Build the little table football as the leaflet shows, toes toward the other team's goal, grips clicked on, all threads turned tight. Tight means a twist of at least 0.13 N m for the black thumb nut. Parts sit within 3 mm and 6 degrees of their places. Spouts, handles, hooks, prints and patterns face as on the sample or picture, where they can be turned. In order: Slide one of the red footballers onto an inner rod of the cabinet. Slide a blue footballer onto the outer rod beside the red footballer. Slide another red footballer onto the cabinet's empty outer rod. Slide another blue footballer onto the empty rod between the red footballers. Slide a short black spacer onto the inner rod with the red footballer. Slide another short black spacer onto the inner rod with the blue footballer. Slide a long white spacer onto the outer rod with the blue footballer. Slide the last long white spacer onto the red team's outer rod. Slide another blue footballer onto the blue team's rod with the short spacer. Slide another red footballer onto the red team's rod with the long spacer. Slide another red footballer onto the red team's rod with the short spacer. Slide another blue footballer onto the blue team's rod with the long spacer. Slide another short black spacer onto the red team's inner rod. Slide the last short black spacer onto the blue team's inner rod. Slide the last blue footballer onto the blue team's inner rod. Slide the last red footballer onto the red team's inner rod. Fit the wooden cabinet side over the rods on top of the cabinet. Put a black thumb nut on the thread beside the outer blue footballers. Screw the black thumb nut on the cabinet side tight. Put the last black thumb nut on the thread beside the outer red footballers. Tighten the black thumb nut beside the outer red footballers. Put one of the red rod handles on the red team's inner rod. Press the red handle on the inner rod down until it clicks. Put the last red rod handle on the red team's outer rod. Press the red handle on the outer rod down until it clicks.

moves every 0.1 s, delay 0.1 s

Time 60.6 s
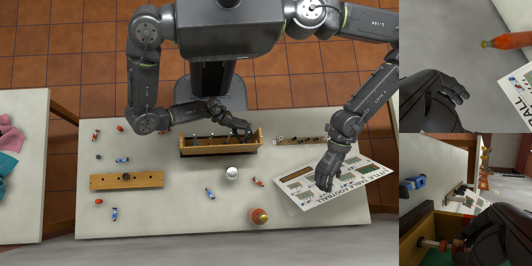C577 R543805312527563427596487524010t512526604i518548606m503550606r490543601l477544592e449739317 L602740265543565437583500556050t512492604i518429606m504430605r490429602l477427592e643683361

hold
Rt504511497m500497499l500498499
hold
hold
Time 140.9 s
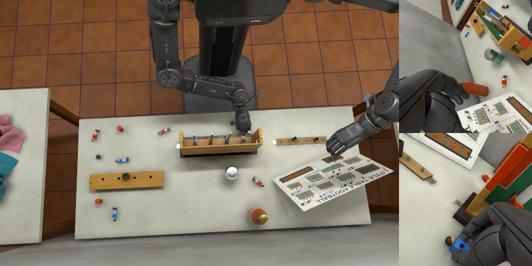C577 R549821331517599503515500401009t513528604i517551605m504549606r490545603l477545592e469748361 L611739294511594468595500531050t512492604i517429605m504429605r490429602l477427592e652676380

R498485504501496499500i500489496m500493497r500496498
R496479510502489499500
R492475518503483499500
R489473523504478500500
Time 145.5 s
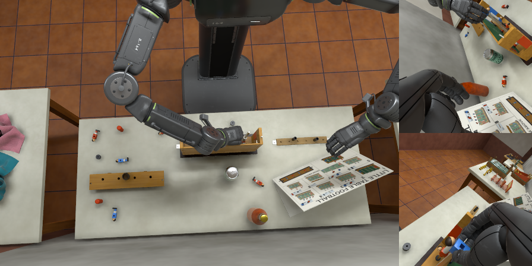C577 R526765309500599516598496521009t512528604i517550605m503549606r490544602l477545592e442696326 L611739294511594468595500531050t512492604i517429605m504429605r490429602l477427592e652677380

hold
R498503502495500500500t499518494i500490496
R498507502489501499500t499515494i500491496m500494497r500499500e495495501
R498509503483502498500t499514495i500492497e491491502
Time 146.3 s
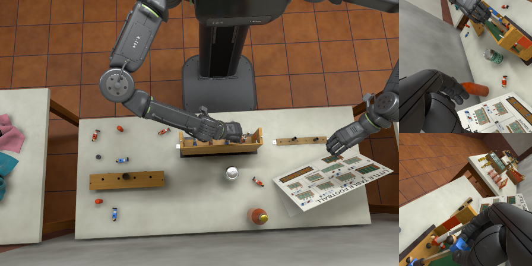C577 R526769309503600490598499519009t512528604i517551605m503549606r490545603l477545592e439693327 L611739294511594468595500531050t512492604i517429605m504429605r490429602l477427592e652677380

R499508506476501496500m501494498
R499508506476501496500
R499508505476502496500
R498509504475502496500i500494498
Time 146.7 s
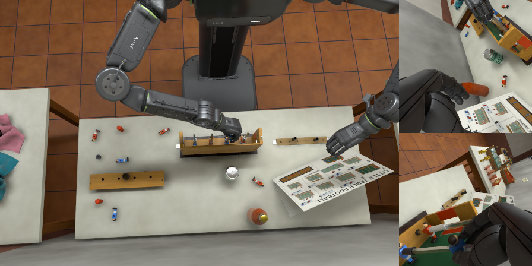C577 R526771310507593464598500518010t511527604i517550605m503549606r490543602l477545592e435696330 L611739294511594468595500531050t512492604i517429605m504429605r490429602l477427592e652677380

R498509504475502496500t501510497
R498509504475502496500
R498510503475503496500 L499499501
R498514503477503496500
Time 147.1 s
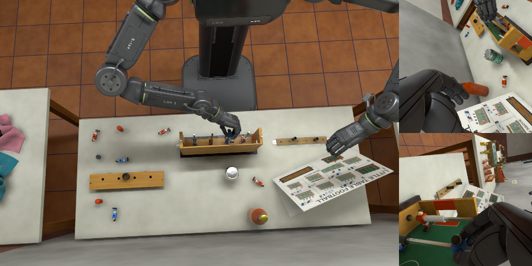C577 R526774310510580440599500516010t511527604i518550605m503549606r490543602l477545592e430711340 L611739294511594468595500531050t512492604i517429605m504429605r490429602l477427592e652677380

R498519503480502497500
R498531502486501498500
R498542502
R498548501
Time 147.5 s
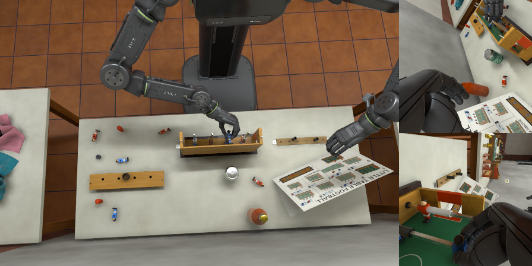C577 R526780310511565425599500514010t511527604i518550605m503549606r490543602l477545592e429724351 L611739294511594468595500531050t512492604i517429605m504429605r490429602l477427592e652677380

R498547501
R498536502t502510497e512518512
R499523502
R499512501
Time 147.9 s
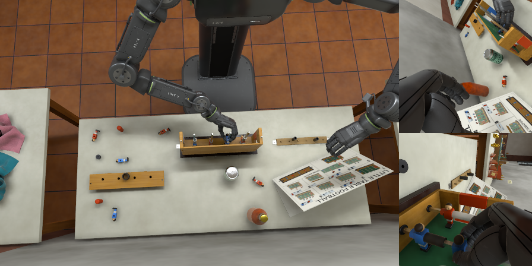C577 R526795310511564424599500514010t511527604i518550605m503549606r490543602l477545592e434734358 L611739294511594468595500531050t512492604i517429605m504429605r490429602l477427592e652677380

hold
hold
hold
R498499501501501500500t502508498i500495498m500495497
R498499501502501500500t501503499i500498499m500498499
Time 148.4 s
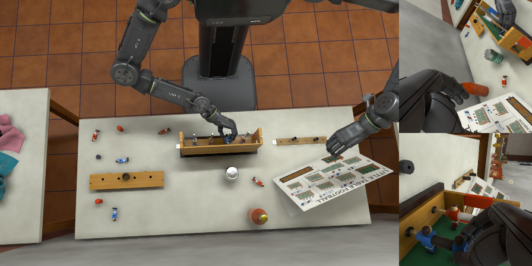C577 R526797310511564424599500514010t511527604i518550605m503549606r490543602l477545592e434734358 L611739294511594468595500531050t512492604i517429605m504429605r490429602l477427592e652677380

Rt500499500i500501500m500501500r500501500l500501500
Rt500498500i500501500m500501500r500502500l500502500
R499500501t500498500i500502500m500502500r500503500l500503500
R499499502t500497500i500502500m500502500r500503500l500503500
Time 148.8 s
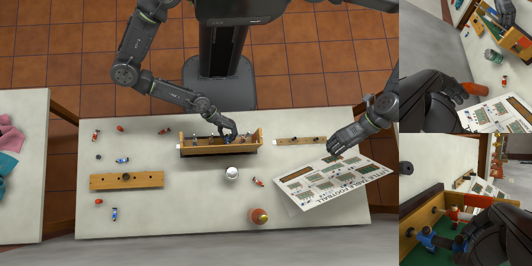C577 R526797310510566425599500513013t511526604i518552605m503551607r490544602l477546592e434734357 L611739294511594468595500531050t512492604i517429605m504429605r490429602l477427592e652677380

R499495507499500500500t500495500i500505500m500506499r500507500l500506500
R499490514498500500500t501490500i500510500m500511499r500516500l500513500
R498483524t501488500i500512500m500513499r500520500l499516501
R498477530499500499500t501491500
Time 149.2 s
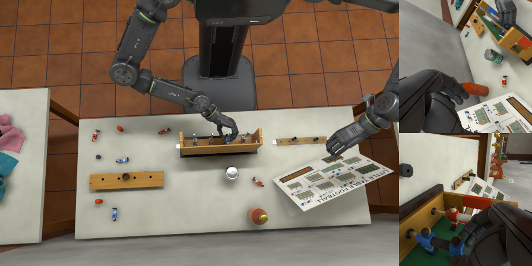C577 R526795313510565425599500513029t512518604i518560606m503560606r490556602l477556592e432734359 L611739294511594468595500531050t512492604i517429605m504429605r490429602l477427592e652677380

R498466529505500497500l500510499
R499456523510500495500l501505499
R499444509514504493500
R499436495516509493500e488468475
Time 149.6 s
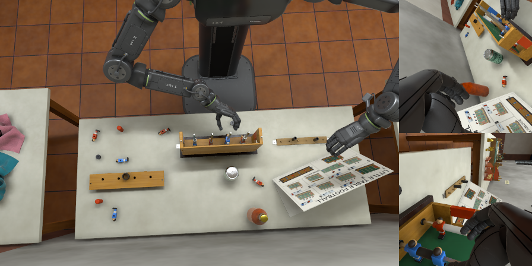C577 R525783321512569428599496513042t512512604i518566605m503567605r490567602l477568592e427728358 L611739294511594468595500531050t512492604i517429605m504429605r490429602l477427592e652677380

R498436479515515493500e495469471
R497441466514519495500e501472470
R495452452511522497500e507477471
R493463442509523498500
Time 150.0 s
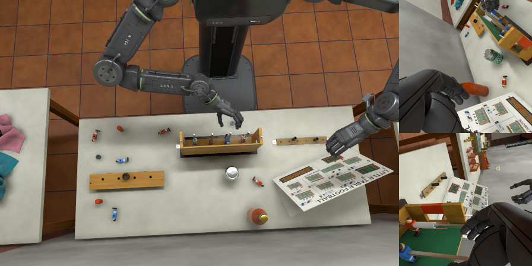C577 R525766316508578438599489498043t512511604i518566605m503567605r490567602l477568592e425720351 L611739294511594468595499531050t512492604i517429605m504429605r490429602l477427592e652677380

R492477435507523500500
R490488431506523502500
R489499430504523504500
R489506430503524506500
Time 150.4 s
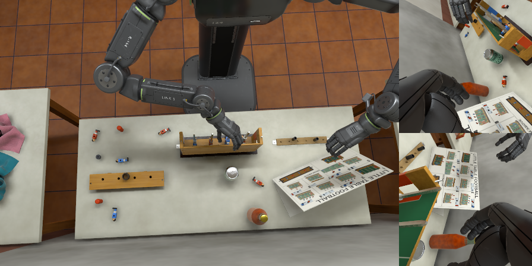C577 R522757296493584447595490471043t512511604i518566605m503567605r490567602l477568592e430715343 L611739294511594468595499531050t512492604i517429605m504429605r490429602l477427592e652676380

R489513434502523509500e537500476
R491516441501522510500e540500477
R493514458500518510500
R496510474499513509500
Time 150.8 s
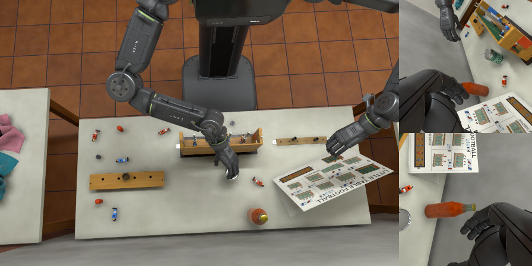C577 R518760274473585455585499447043t512511604i518566605m503567605r490567602l477568592e441715335 L611739294511594468595499531050t512492604i517429605m504429605r490429602l477427592e652677380

R497505489499508506500
hold
hold
hold
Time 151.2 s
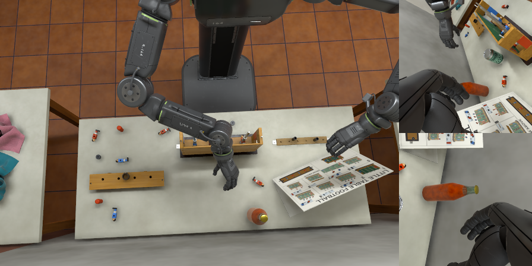C577 R517763267461582459578505437043t512511604i518566605m503567605r490567602l477568592e448715332 L611739294511594468595500531050t512492604i517429605m504429605r490429602l477427592e652677380

hold
B502499504
B509498516
B520496534
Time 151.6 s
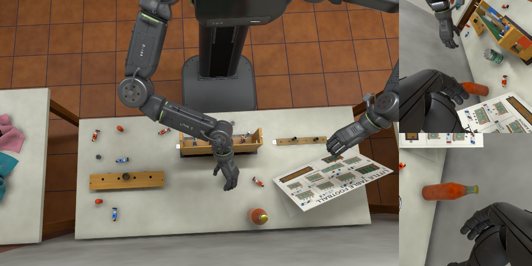C577 R519762267461582457579505438043t512511604i518566605m503567605r490567602l477568592e449715329 L613739295511594468595500533050t512492604i517429605m504429605r490429602l477427592e653677381

B530495550
L500501497500500500500 B537494562
B540494568
R500499501 B541494570
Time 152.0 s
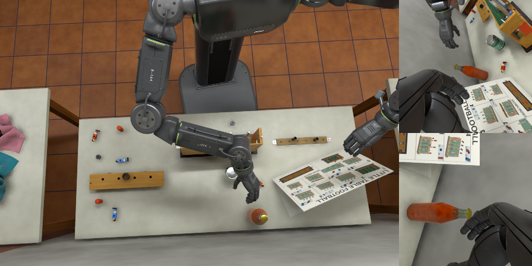C577 R539763254468582453587505450043t512511604i518566605m503567605r490567602l477568592e459715311 L628739295516594470589499546050t512492604i517429605m504429605r490429602l477427592e655677386

B538494566
B533495556
B524496542
B514498524
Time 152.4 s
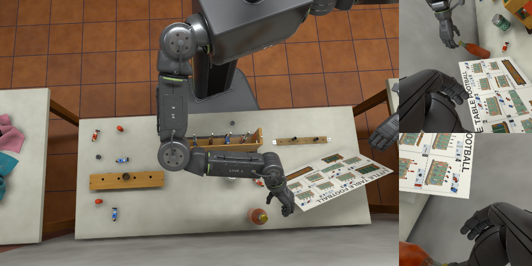C577 R568763244477582447594505467043t512511604i518566605m503567605r490567602l477568592e482715281 L648739301521594474579500562050t512492604i517429605m504429605r490429602l477427592e657677397

hold
L497498503
hold
hold
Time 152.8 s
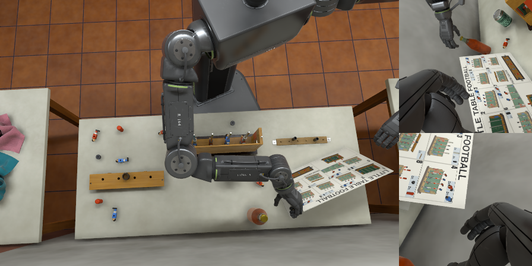C577 R570762244478582447595505469043t512511604i518566605m503567605r490567602l477568592e483715280 L649739302522594474578500563050t512492604i517429605m504429605r490429602l477427592e657677398

hold
hold
hold
hold
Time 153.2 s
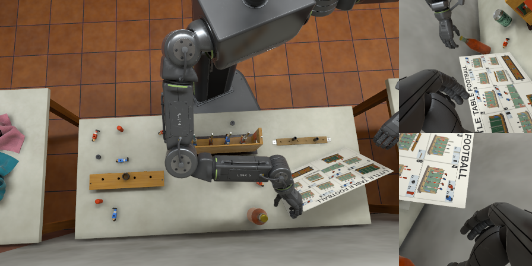C577 R571763243478582447595505469043t512511604i518566605m503567605r490567602l477568592e483715280 L649739302522594474578500563050t512492604i517429605m504429605r490429602l477427592e657677397

R500497503504501500500
R503495505509502500500
R507492508515503500500
R510489511520503500500
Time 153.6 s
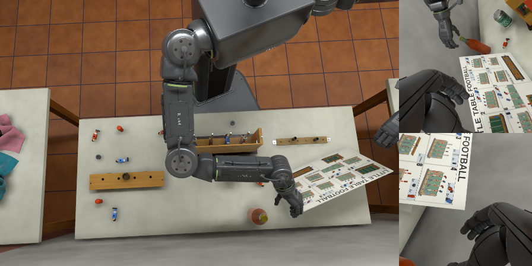C577 R571762245477586454594508468043t512511604i518566605m503567605r490567602l477568592e485714279 L649739302522594474578500563050t512492604i517429605m504429605r490429602l477427592e657677397

R511487513523503500500
R511486515525503500500
R511485516525502500500
R512486517525502500500e519487496
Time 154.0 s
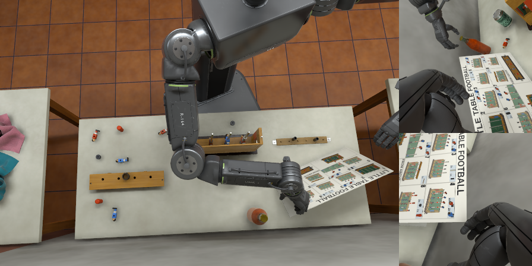C577 R575758250476595480593517468043t512511604i518566605m503567605r490567602l477568592e490712278 L649739302522594474578500563050t512492604i517429605m504429605r490429602l477427592e657677397

R512486518524504500500e518481494
R512486518522508499500e517476492
R511487518521512499500e515474492
R510487519518515498500e511480494
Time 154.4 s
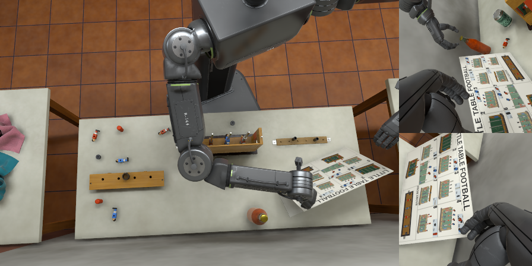C577 R579754256475597503591524468043t512511604i518566605m503567605r490567602l477568592e494707276 L649739302522594474578500563050t512492604i517429605m504429605r490429602l477427592e657677397

R509487519514519498500e508481495
R507489519509522499500e505484496
R505491519505524500500e504483496
R503494517502524500500e503484496
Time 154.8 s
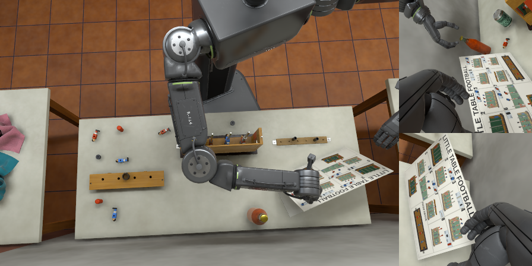C577 R583751263480595523583529453043t512511604i518566605m503567605r490567602l477568592e497700274 L649739302522594474578500563050t512492604i517429605m504429605r490429602l477427592e657677397

R501496515501524500500e502487497
R499498512501525500500e502486497
R497500510501525500500e502488498
R495502509501525500500e502483497
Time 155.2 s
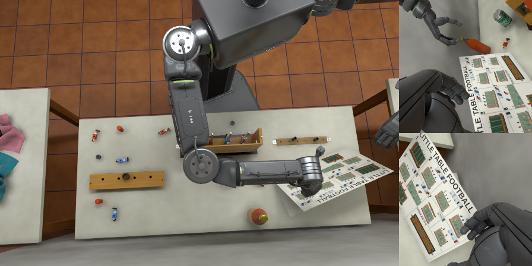C577 R584750268488595530564530430043t512511604i518566605m503567605r490567602l477568592e497694273 L649739302522594474578500563050t512492604i517429605m504429605r490429602l477427592e657677397

R493505507500524500500e502486498
R492506505500525500500e502485498
R490508504499525500500e504488499
R489511503500525500500e504487499
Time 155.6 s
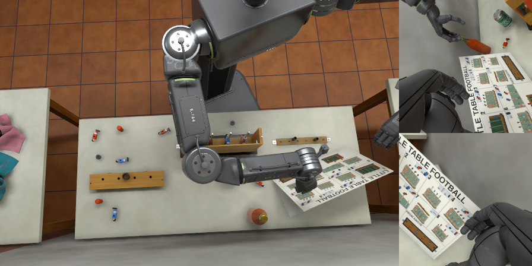C577 R582752270497595532542530414043t512511604i518566605m503567605r490567602l477568592e498689272 L649739302522594474578500563050t512492604i517429605m504429605r490429602l477427592e657676397

R487513501499524500500e503489499
R486515500499524501500e506489500
R484517499499525501500e507486500
R483520498499525501500e509492501
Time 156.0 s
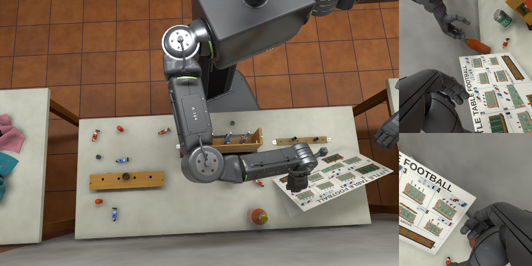C577 R578757270505595531516530406043t512511604i518566605m503567605r490567602l477568592e499685272 L649739302522594474578500563050t512492604i517429605m504429605r490429602l477427592e657676397

R482523496499525501500e507497501
R481525495499524502500e509501502
R479529494498524502500e508506502
R478533493498524502500e505512502
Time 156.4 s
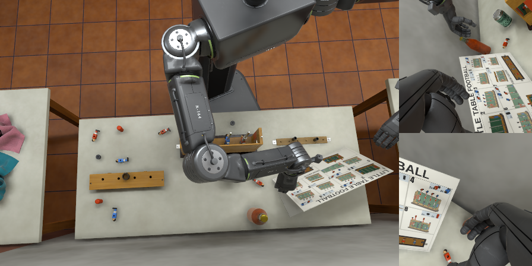C577 R573765268512595527489529405043t512511604i518566605m503567605r490567602l477568592e501684272 L649739302522594474578500563050t512492604i517429605m504429605r490429602l477427592e657676397

R477540492498525503500e505523504
R476546491499524503500e505529505
R476554491499523504500
R477561492498520505500
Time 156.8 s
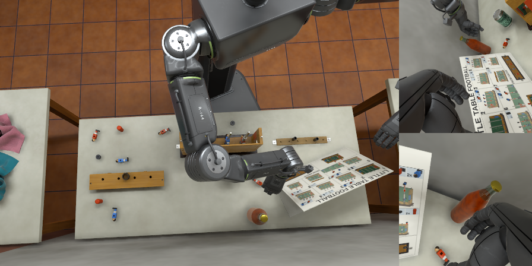C577 R566777266515596523465527410043t512511604i518566605m503567605r490567602l477568592e502690273 L649739302522594474578500563050t512492604i517429605m504429605r490429602l477427592e657677397

R481565495498515505500
R486566498498508505500
R492557502498503504500
R496544504
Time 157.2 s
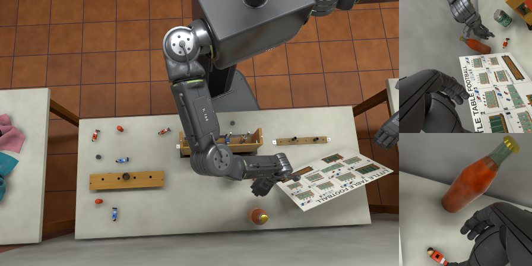C577 R560801264512597519449523417043t512512604i518566605m503567605r490567602l477568592e506708279 L649739302522594474578500563050t512492604i517429605m504429605r490429602l477427592e657677397

R499525504
hold
R499503500
R499500500500500500500
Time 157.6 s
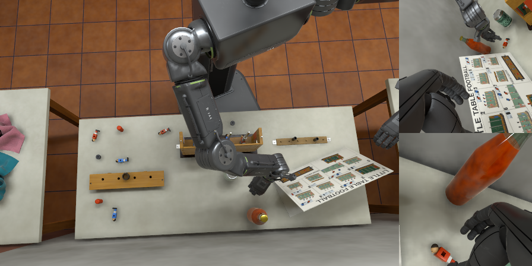C577 R560808264511598518449521416043t512511604i518566605m503567605r490567602l477568592e508712282 L649739302522594474578500563050t512492604i517429605m504429605r490429602l477427592e657677397

hold
hold
R500509501t500506500i500495500m501495500r500495500l500496500
R501519502500499501500
R502528504i500495500m500495500r500495500l500496500e509526520
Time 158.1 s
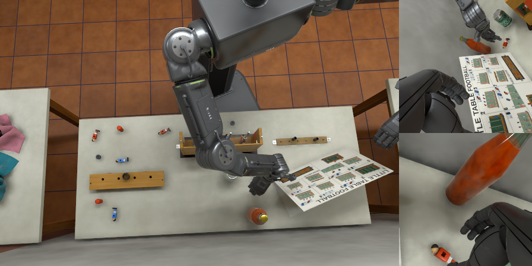C577 R560808264511598518449521417041t512512604i518565606m503566605r490566602l477568592e509713283 L649739302522594474578500563050t512492604i517429605m504429605r490429602l477427592e657677397

R502530505t500504500i500494500m500495500r500495500l500496500
R501527505499499500500t500504500i500494500m500495500r500496500l500495500
R500521504t500504500i500494500m500495500r500496500
R500513503t500504500i500494500m500495500r500496500l500495500
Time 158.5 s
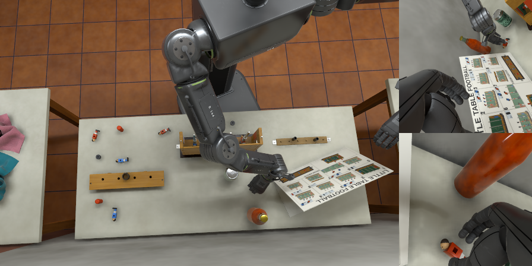C577 R561819266510598518450521416026t513519605i518557606m504558605r490559602l477561592e513722290 L649739302522594474578500563050t512492604i517429605m504429605r490429602l477427592e657677397

Rt500504500i500494500m500495500r500496500l500495500
Rt500505500i500494500m500495500r500496500l500495500
Rt500505500i500494500m500495500r500496500l500495500
Rt500505500i500494500m500495500r500496500l500494500
